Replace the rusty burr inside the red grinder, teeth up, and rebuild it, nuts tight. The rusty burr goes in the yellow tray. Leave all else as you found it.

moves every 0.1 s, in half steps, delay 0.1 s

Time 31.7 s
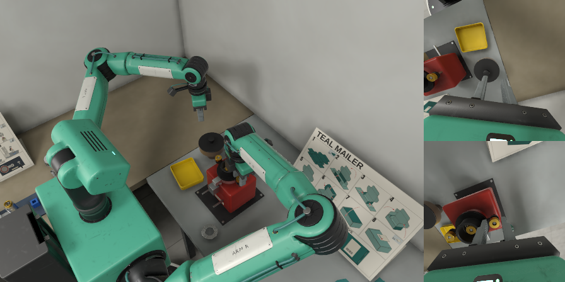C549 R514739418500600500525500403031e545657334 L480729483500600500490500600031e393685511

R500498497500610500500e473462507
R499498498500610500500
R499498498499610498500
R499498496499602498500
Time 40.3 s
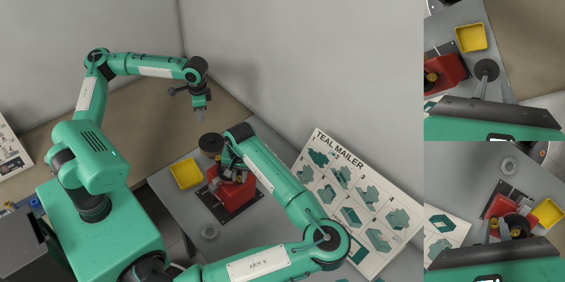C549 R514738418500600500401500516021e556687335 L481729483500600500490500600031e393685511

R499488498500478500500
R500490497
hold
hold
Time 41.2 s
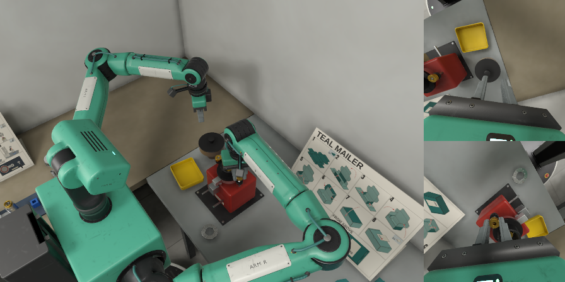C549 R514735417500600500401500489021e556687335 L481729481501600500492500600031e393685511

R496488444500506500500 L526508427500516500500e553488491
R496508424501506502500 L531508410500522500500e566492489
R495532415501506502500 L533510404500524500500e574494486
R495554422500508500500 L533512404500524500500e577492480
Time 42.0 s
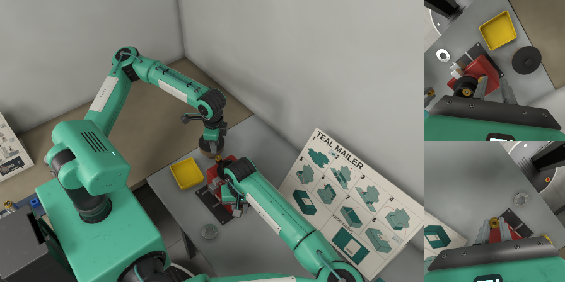C549 R512754391500600500400500499021e560697312 L495735444500600501524499597031e423680503

R496590481500506500500 L511506465499508498500
R496586488500506500500 L502504486
R497578492500506500500
R498558497 L497498500
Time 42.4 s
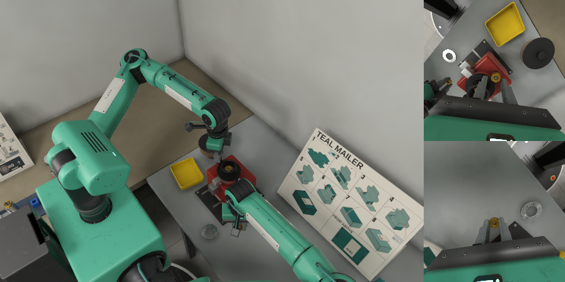C549 R512773388500600500400500504021e561708310 L496736440501600500528500596031e427681502

R499536498502502499500
R497522500
R497518500
R497510500
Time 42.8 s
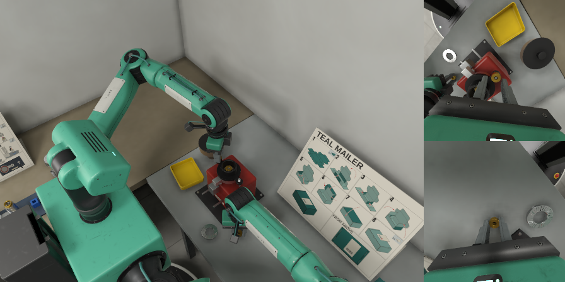C549 R512779388500600501400500505021e561711310 L496736440501600500528500596031e428681502

hold
R499502498
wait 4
L498500501
hold
L497498500
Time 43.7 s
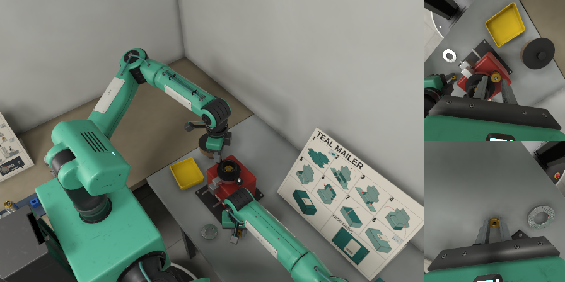C549 R512780388500600501400500505021e561712310 L496736440501600500528500596031e427681502

hold
hold
R499500498 L498500501500516500500
L497502502500532500500
L494502502500536500500
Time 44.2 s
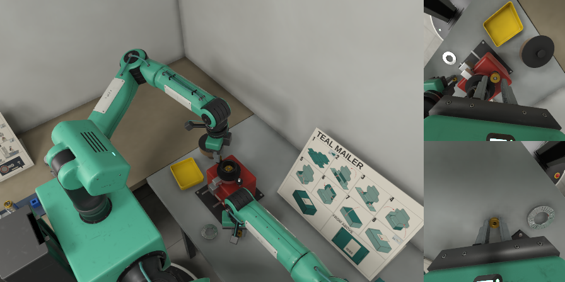C549 R512780388500600501400500505021e561712310 L496736440500600500538500592031e427682502

L496504501501534502500e501506502
L497512500501522502500
L499520498
L497516500
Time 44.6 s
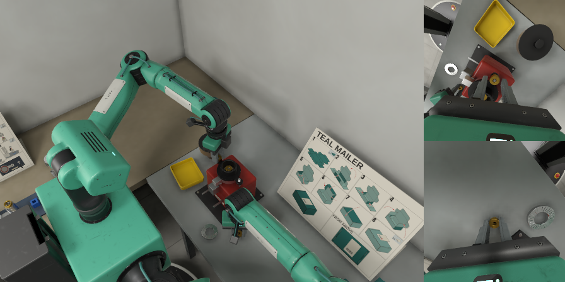C549 R512780388500600501400500505021e561712310 L496739440500600500553500585031e427684503

L497508500
hold
L499500498
R499500498500500500510 L499500498500500500469
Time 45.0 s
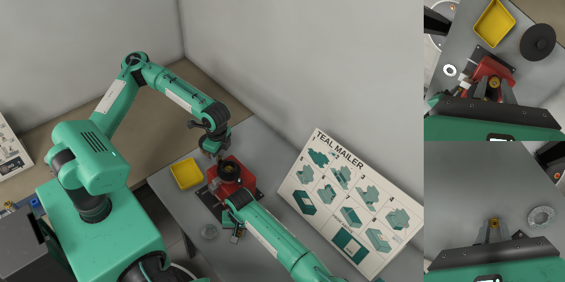C549 R512780388500600501400500505021e561712310 L496740441500600500553500585031e427685503

hold
hold
hold
R497494500 L497498500500492500500
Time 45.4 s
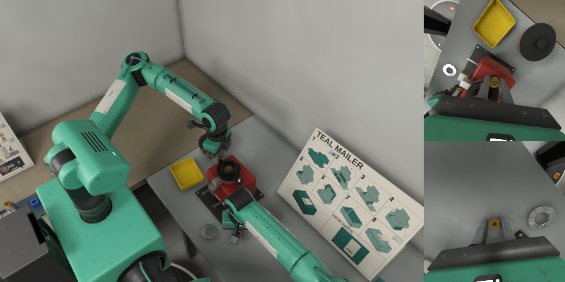C549 R512780388500600501400500505031e561712310 L496741441500600500553500585021e427685503

R497484500500502500500 L497498500499454498500
R499472498500504500500e501480502 L499498498499414498500e498482497
R502462499500516500500 L499498498500394500500
R503458498500530500500 L499498498500390500500
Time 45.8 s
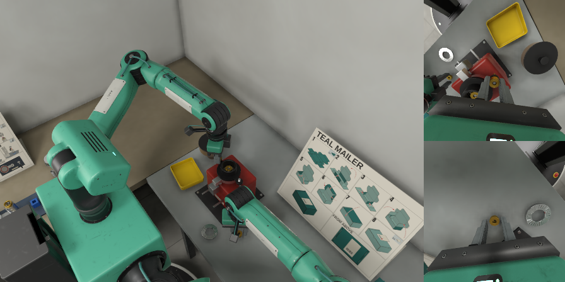C549 R512775388500600501401500511031e561708309 L496741441500600500502500600021e427682502

R505456496500538500500 L499498498500390500500e498484497
R508456497500538500500 L497498500500390500500
R511458495500536500500 L497498500499390498500e496480495
R512458493500538500535 L497498500499388498500
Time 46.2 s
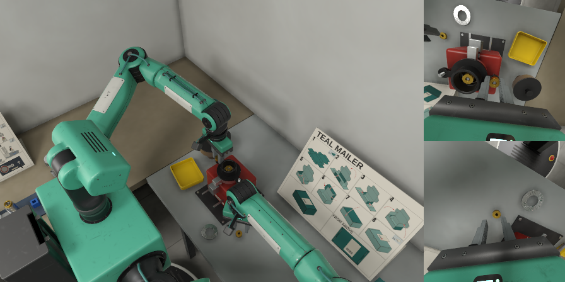C549 R514765387500600501407500538031e561704307 L496741441500600500428500569021e426678501

R514460492499538498500 L497498500500390500500e498478494
R517460493499536498500 L497498500500390500500
R518462491500536500500 L497498500499390498500e497478492
R518462491500538500500 L497498500499390498500
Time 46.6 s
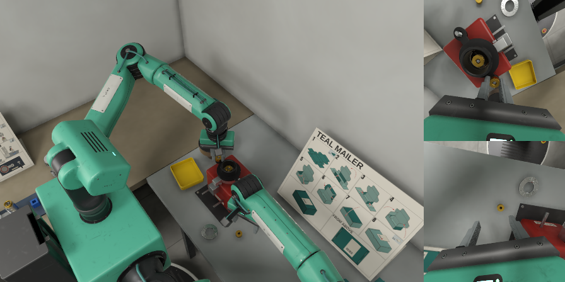C549 R518757385500600500422500562066e560700303 L496741441500600500400500493021e426673500

R518462491500538500500 L497498500500390500500e498476491
R518462491500538500500 L497496500500390500500
R520462490500536500500 L497496500500390500500e499472488
R521464492500536500500 L497496500500390500500
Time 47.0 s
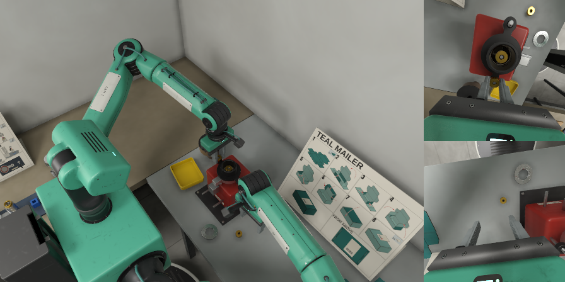C549 R522750384500600501440500580066e559697299 L496740441500600500429500429021e425669499

R520464490500538500500e495478484 L497496500499388498500e498472487
R522462489500538500500 L497496500499390498500
R522462489500536500500 L497496500500390500500e501472484
R520464490499536498500 L496496498500390500500
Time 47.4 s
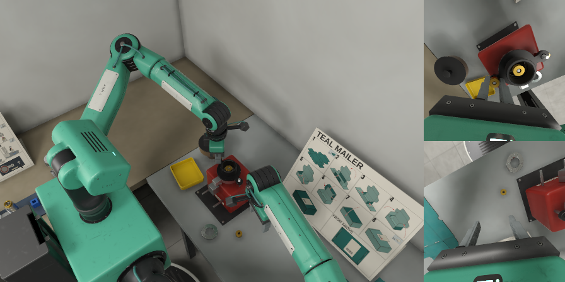C549 R528741381500600501468499595066e558692293 L496740441500600500515500401021e424661495

R520464493499536498500 L496496498500392500500e500468480
R518462491500538500500 L496496498500390500500
R517460490500538500500 L498496497499388498500e501466477
R518460491500536500500 L498496497499390498500
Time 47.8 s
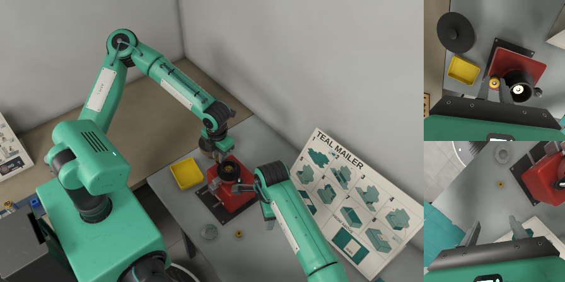C549 R533733380500600500496500600066e557688290 L496740441500600500583500444021e424653490

R515466494500532500500 L498496497499390498500e503464473
R511472495500526500500 L498496497499388498500
R504484495500514500500 L498496497499392498500e501462467
R500494497 L498496497499398498510
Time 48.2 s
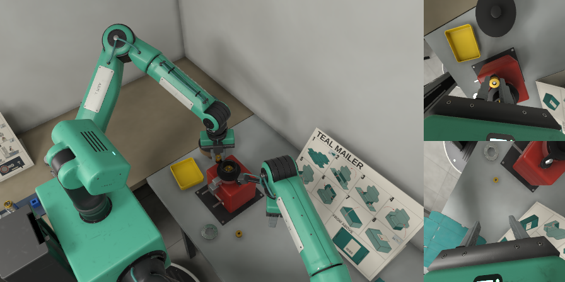C549 R536728379500600500514500599066e556686289 L496740441500600500599500513021e424647486

L498496497499436498500
L498496497500476500500
hold
R498498501499508498500 L498500501500508500500
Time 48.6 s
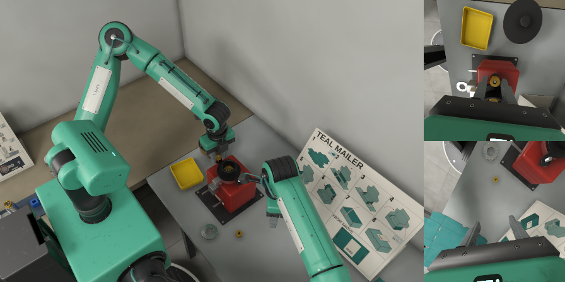C549 R536728378500600500514500599066e556686289 L496740440499600500586501550031e424642481

R498498501499544498500e498490501 L498500501499548498500e502518516
R497498500500584500500 L497498500500588500500
R496498501500600500500 L496498501502606499500
R497498500500604500500e497484500 L498500501500610500500e502544533
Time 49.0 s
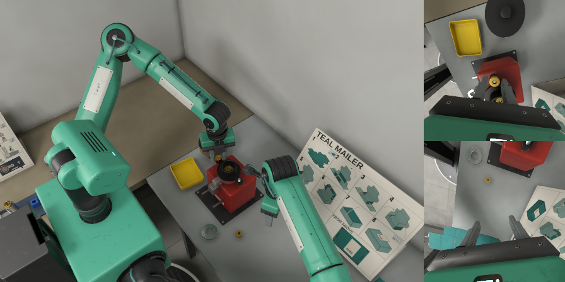C549 R536728379500600500562500579066e555684289 L496740440500600500600500498031e424648487

R497498500500604500500 L498500501500608500500
R497498500500604500500 L497498500500608500500e503538525
R497498500500606500500 L497498500500610500500
R497498500499606498500e496482501 L497498500500612500500e505536521
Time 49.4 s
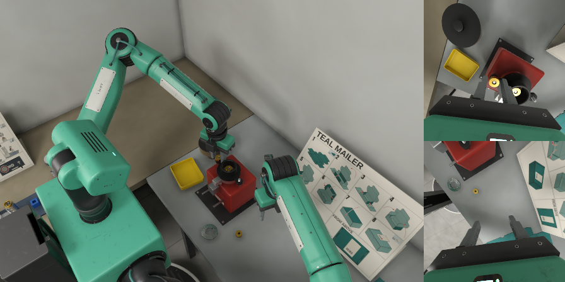C549 R536728379500600500599500512066e554681288 L496740440500600500566500425031e424656492

R497498500499606498500 L497500500502610499500
R497498500500604500500 L497500500502608499500
R497498500500604500500e494484499 L497500500501610502500e506532515
R497498500500598500500 L497498500501610502500
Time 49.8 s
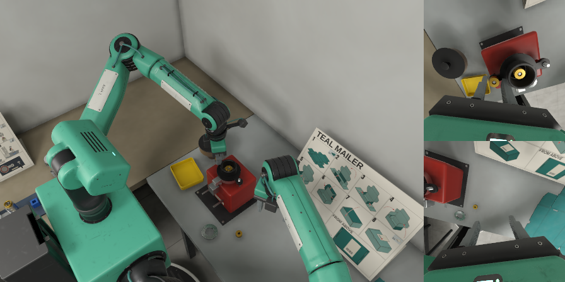C549 R536728379499600500578500438066e553677287 L496740441500600500490500401031e425663496

R497498500499562498500 L497498500500610500500e504528512
L497500500500612500500
L498498501500610500500e505528511
L497498500500610500500
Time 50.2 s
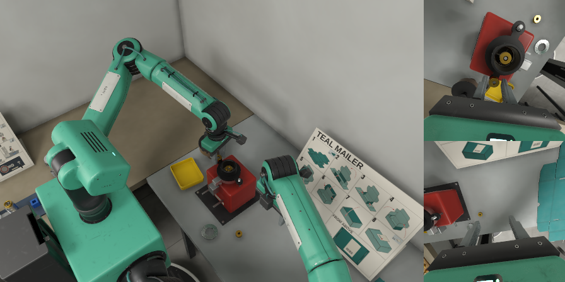C549 R536728379500600500559500419066e553676287 L496740441500600500420499440031e425669499

L499500498502610499500e506526508
L497500500502610499500
L497498500500610500500e505524506
L497498500500610500500
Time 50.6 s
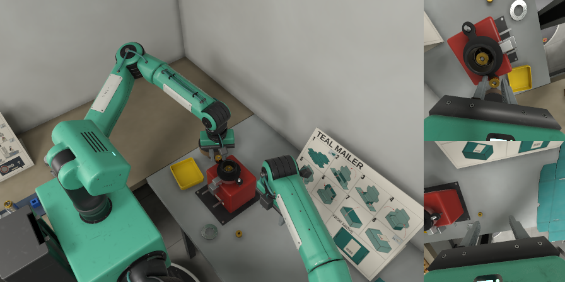C549 R536728379500600500559500419066e553676287 L496740441500600500400500508031e426673500

L497498500500612500500e506524505
L497500500500612500500
L497500500502610499500e505522504
L497498500502608499500
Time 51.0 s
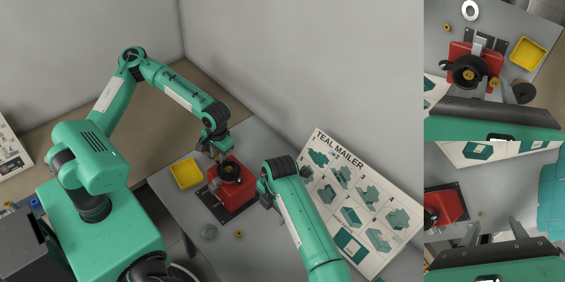C549 R536728379500600500559500419066e553676287 L496740441500600500447500585031e426679502

L497498500500610500500e505522504
L498498501500610500500
L498500501500612500500e504516502
L499500498500604500500
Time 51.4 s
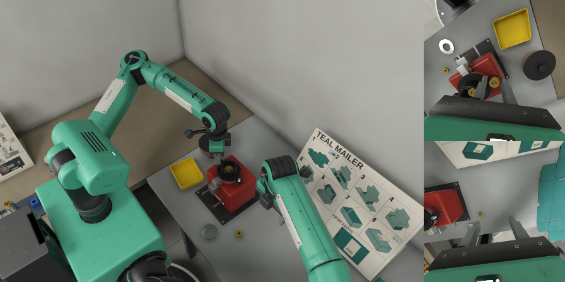C549 R536728379500600500559500419066e553676287 L496740441500600500527500596031e427684503

L498498497500564500500
hold
L497498500
L497498500500500500469
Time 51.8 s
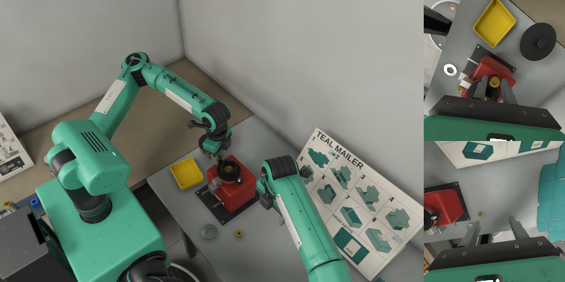C549 R536728379500600500559500419066e553676287 L496740440500600500553500585031e427685503

hold
hold
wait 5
R496498501
hold
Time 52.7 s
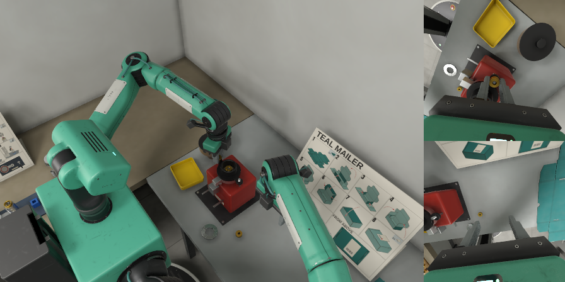C549 R536728379500600500559500419066e553676287 L496740441500600500553500585022e427685503

hold
hold
L497498500500454500500
L497498500500408500500e498482497
L497498500500392500500
